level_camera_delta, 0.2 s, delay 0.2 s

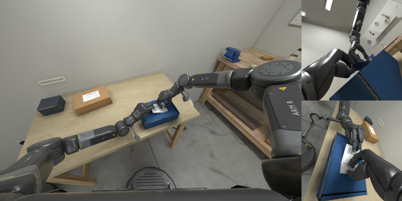R 87 531 425, 0 100 0, -100 0 0, 12, tips 15 33 124, 24 60 125, 6 60 125, -10 40 66, -21 39 60. L 8 519 404, 63 39 68, -40 91 -15, 0, tips 15 -42 124, 23 -53 124, 6 -53 125, -10 -43 56, -22 -42 51. Base. Head -1 48. Camera 1479, 0 74 67, 100 0 0

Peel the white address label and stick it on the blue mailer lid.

R501508499500500500491t500505498i500498500m500497499r500500497l500500497 L496497499500500500501t500503500i500497500m500497500r500500500l500500500 B500500500
